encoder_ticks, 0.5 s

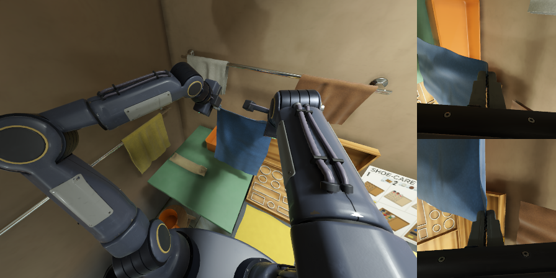R joints -104 41 -99 98 13 46 -78, 477 -94 429, 71 -7 -70, 70 -9 71, 2. L joints 33 16 69 91 -45 52 -68, 532 112 430, 66 -26 -70, 66 -24 71, 2. Torso joints 580. Base. Head 15 45. Camera 50 22 736, 68 18 -71, 26 -97 0
861,2513,917,3167,2190,2566,1158,2,2418,2228,2833,3089,1532,2642,1270,2,580,0,0,2048,2218,2561

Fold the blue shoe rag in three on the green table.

1033,2527,1035,3103,2209,2655,1193,3,2249,2351,2720,3010,1441,2785,1350,3,580,0,0,2048,2219,2560
